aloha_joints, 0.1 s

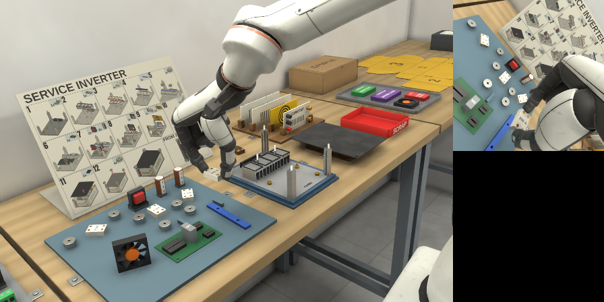R joints -13 -13 128 -39 37 17, 534 60 131, 2 -19 -98, 100 6 1, 20, tips 21 35 177, 22 89 179, 10 63 89, -14 60 80, -31 59 73. Torso joints 445. Base. Camera 9 607 512, 60 -68 -42, -77 -63 -7
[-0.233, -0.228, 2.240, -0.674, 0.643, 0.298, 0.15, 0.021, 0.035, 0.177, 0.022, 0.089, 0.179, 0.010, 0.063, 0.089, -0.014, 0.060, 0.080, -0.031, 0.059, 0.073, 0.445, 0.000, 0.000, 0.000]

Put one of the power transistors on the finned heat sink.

[-0.078, -0.235, 2.245, -0.548, 0.579, 0.102, 0.04, 0.022, 0.045, 0.175, 0.023, 0.080, 0.176, 0.009, 0.063, 0.089, -0.014, 0.060, 0.080, -0.030, 0.059, 0.073, 0.445, 0.000, 0.000, 0.000]
